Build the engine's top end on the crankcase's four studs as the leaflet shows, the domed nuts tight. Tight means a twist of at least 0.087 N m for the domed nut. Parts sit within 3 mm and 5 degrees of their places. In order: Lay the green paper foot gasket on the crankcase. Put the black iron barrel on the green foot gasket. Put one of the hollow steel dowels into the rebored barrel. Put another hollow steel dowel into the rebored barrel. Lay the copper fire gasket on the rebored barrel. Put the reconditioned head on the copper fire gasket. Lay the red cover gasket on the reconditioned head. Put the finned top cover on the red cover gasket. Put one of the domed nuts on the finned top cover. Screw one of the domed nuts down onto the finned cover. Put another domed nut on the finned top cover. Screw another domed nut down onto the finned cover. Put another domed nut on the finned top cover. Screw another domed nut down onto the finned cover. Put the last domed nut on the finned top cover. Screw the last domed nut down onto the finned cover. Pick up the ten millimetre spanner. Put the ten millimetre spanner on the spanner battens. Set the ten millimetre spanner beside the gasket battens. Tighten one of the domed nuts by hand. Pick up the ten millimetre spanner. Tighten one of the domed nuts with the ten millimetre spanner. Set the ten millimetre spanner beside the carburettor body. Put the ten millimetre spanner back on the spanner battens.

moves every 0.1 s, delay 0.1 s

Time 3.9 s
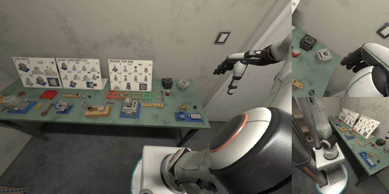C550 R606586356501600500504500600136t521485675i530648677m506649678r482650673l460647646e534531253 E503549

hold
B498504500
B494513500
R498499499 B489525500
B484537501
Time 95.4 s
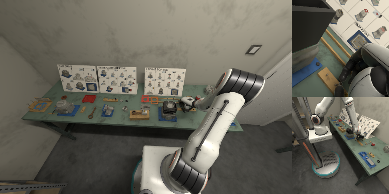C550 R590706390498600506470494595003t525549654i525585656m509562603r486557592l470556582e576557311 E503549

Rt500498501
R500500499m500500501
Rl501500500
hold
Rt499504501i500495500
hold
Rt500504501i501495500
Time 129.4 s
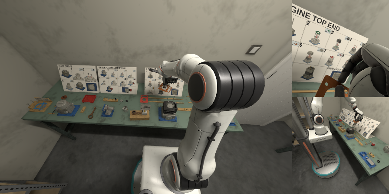C550 R545646409503600503548496588000t524550654i526579657m509564592r486560581l469558574e538535288 E503549

R510491464499482501500
R508495468499486501500
R507497472498488501500
R505501474498489501500
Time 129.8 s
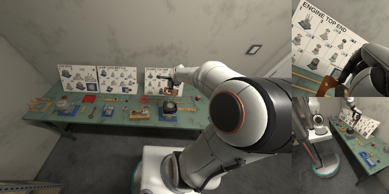C550 R549642395502600504524496597000t524550654i526579657m509564592r486560581l469558574e541531269 E503549

R504504477499490501500
R504506481499492501500
R503506486499494501500
R501506490499496501500
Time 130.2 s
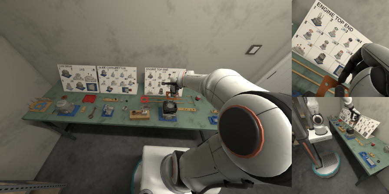C550 R551644386502600503510497599000t524550654i526579657m509564592r486560581l469558574e541530261 E503549

R501504493499498500500
R501501497499499500500
hold
hold
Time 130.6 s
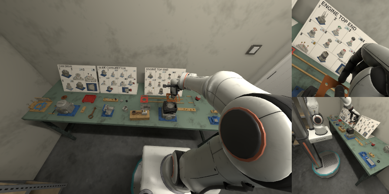C550 R552645384501600502507497600000t524550654i526579657m509564592r486560581l469558574e541530260 E503549

R500500499
hold
R500500499
R499500499
hold
R500500499
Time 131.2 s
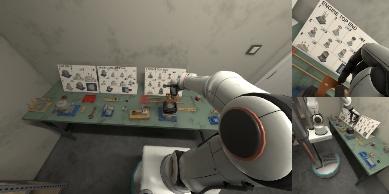C550 R551646383501600502507498600000t524550654i526579657m509564592r486560581l469558574e541530260 E503549

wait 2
R499502499499500500500
R498504499498500499500
R498505499
R499504499
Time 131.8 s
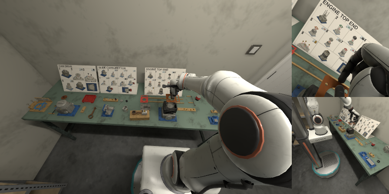C550 R551647383502600501507499600000t524550654i526579657m509564592r486560581l469558574e541530261 E503549

R500504499499500500500
R500503499
hold
hold
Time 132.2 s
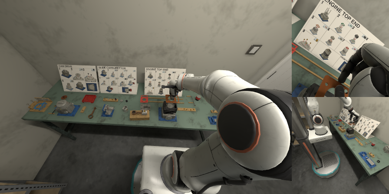C550 R550649383502600499507500600000t524550654i526579657m509564592r486560581l469558574e541530263 E503549

hold
hold
R501499500
hold
R501499500
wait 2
Rt500502499
Rt500501500i500499500
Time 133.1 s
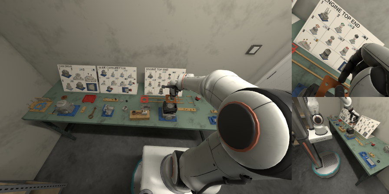C550 R551649383502600499507500600000t524550654i526579657m509564592r486560581l469558574e541530263 E503549

Rt500499500i500501500
Rt500499500i500502500
Rt500497500i500503500
Rt500497500i499503500
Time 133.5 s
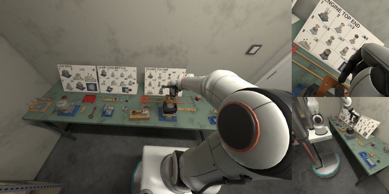C550 R551649383502600499507500600001t524550654i526580657m509564592r486560581l469558574e541530263 E503549

Rt500494500i499507500m500499502r500499502l500499502
Rt500493500i499509500m500500503l500500504
Rt500495500m500499509r500497509l500500505
Rm500499510r500498508l500500505
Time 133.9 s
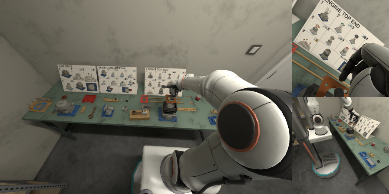C550 R551649383502600499507500600010t524544654i525587657m509563593r486559583l469558576e541530263 E503549

Rm500500508r500500506l501499503
Rm500500505r500500503l500500502
Rr500500503l501500502
Rl500500502
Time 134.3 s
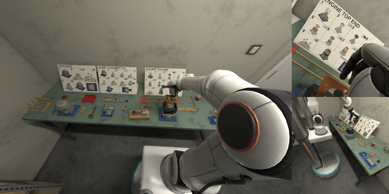C550 R551649383502600499507500600014t524541654i525591657m509562604r486558591l469557581e541530263 E503549

Rr500500502
Rl500499501
Rl501499501
hold
Rl501499501
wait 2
R501494499
R501489499
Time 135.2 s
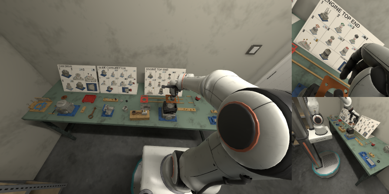C550 R551649383502600499507500600014t524541654i525591657m509562605r486557594l470556584e541530263 E503549

R500486500
R500488500
R500492500
hold
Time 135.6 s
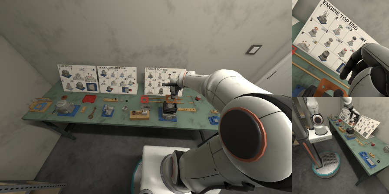C550 R551644383502600500507500600014t524541654i525591657m509562605r486557594l470556584e541530260 E503549

hold
R501498499t500498500i499503500
R501495498500500502500t500492500i499508499
R501494497501500503500t498487507i497513506
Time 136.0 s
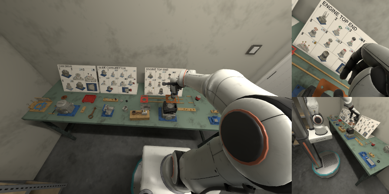C550 R551643383502600500507500600016t524541654i524593657m509562605r486557594l470556584e541530260 E503549

R501495497501500504500t495486515i497516517
R502495496500499506500t497485520i498513520
R502494496500499507500t502485514i500516513
R502494495500500508500t502485507i501511505
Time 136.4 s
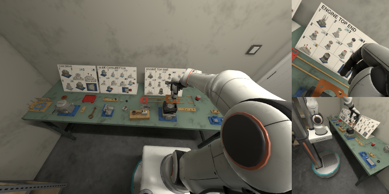C550 R551640382495600500506500600044t520522672i521612675m509562605r486557594l470556584e541530258 E503549

R502495494501500508500i500511501
R503497494501500509500t502494501
R503499494501500510500t502496500
R503501494501499510500t499497500
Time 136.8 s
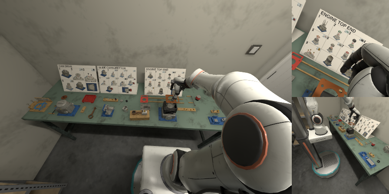C550 R551639380482598501506500600062t524510677i521624678m509562605r486557594l470556584e540530257 E503549

R502501494500499510500
R502500494500500510500
R503500495501500510500t499500500
R502501494501500510500
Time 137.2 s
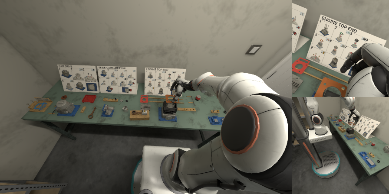C550 R551639377468595502505499600065t522507676i521625678m509562605r486557594l470556584e541530259 E503549

R502501494500500509500
R502500495500499508500
R502500496500499507500
R501500497500500506500
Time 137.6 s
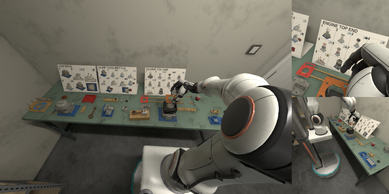C550 R551639375456590502504499600065t522507676i521625678m509562605r486557594l470556584e542530262 E503549

R501500497501500505500
R501500497500500504500
hold
R500500499500500501500
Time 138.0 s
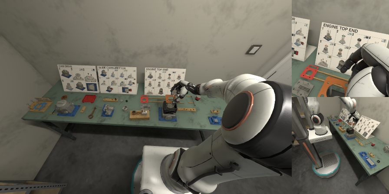C550 R551639374450587503504499600065t522507676i521625678m509562605r486557594l470556584e544530264 E503549

hold
hold
R500504499
R500509499
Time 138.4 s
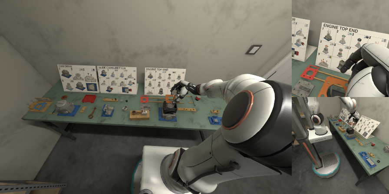C550 R551639374450586503504499600065t522507676i521625678m509562605r486557594l470556584e544530264 E503549

R500511499
R500511499
R500510498
R500509499500501500500
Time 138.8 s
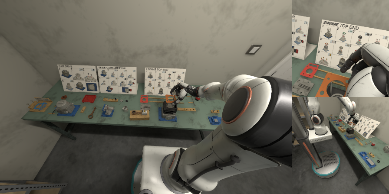C550 R551644374450586503504499600065t522507676i521625678m509562605r486557594l470556584e545531267 E503549

R500505499
hold
hold
Rt500504500i500496500
Rt500506500i500494500
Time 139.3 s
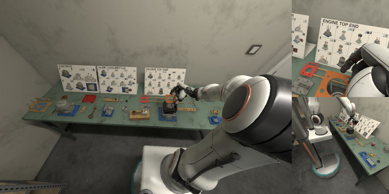C550 R551646374450586503505499600065t522507676i521625678m509562605r486557594l470556584e546531268 E503549

R501499499i500494500
Rt500505500i500494500
R500499500t499505500i500494500
Ri500494500
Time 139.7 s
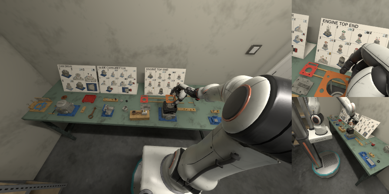C550 R551646374450586503505499600056t522513676i521618678m509562605r486557594l470556584e546531268 E503549

Rt500502500i500498500
Rt501504500i501497500m500500497r500500497l500500498
Rt501505500i501496500m500499495r500500496l500500496
Ri500496500r500500496
Rm500500496r499500496l501501497
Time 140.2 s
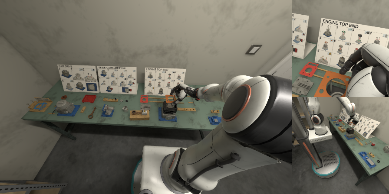C550 R551646374450586503505499600053t522515677i522616678m509562601r486557590l470556581e546531268 E503549

hold
Rt500504500m500501497r499501497l500501498
R501498499
R502497499
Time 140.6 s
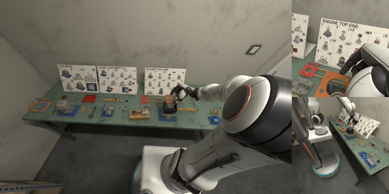C550 R551646374450586503504499600054t522515677i521616678m509562598r486558587l469557579e546531268 E503549

R504497499
R506498500
hold
hold
